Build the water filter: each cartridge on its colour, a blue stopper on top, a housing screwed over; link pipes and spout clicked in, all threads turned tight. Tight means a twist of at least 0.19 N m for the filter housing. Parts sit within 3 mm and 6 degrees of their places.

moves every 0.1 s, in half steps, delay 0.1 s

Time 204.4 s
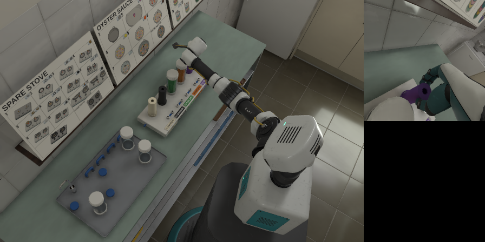C559 R537833547499600500503500600031t515524624i524569626m506570625r490543556l478541551e576781450

Rt500499500i500501500m500501500
Rt500497500i500504500m500503500
Rt500495500i500505500m500505500
Rt500491500i500511500m500510500r500498503l500499504
Rt500493500i500508500m500507500r500498506l500499503
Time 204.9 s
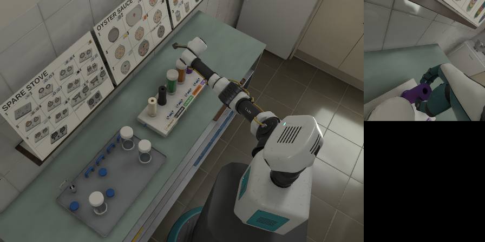C559 R537833547499600500503500600039t515520624i524573625m506574625r490543556l478541551e576781450

R503494495i500505500m500503500r500499504l501498506
Rt500499500r500499503l500500503
Ri500499500r500500502l500500503
R501492496l500500502
R501478496r500500502
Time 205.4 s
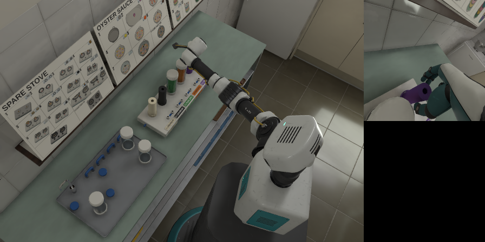C559 R537833547499600500503500600050t515514624i524580625m506579625r490541562l478540557e576781450

R501460494r500500502
R500432488r500500502l501500501
R495414481r500500502
R483414460
R468432434l500499501
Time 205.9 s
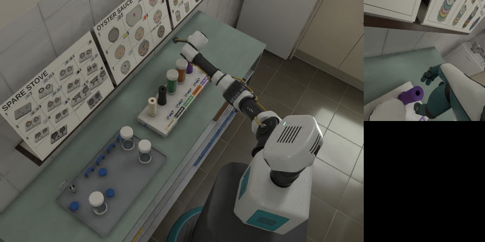C559 R536820545499600500504500600050t515514624i524579625m506579625r490541565l479540559e580780452

R456456410r500499501
R448474399
R443488392
R443496392500498500500
R441502392
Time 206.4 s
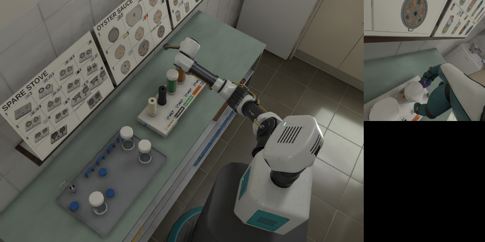C559 R524812523499600501504499600050t515514624i524579625m506579625r490540566l478539560e585786449

R441506392498498500500
R437506395498498500500
R437508395498496500500
R436508397498494498500
R436512397498494498500
